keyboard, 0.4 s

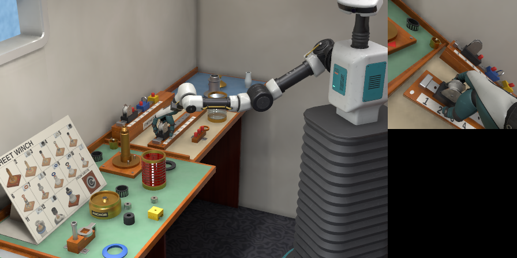R -129 1075 2294, 0 100 0, -93 0 37, 48, tips 15 14 125, 24 78 126, 7 77 126, -10 41 58, -22 40 53. Base. Camera 1113, 0 42 91, 100 0 0

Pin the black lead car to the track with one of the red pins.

> d2 r30 s1 x2 thumb 0 3 0 index -1 -1 0 ring 0 0 3 little 0 0 3
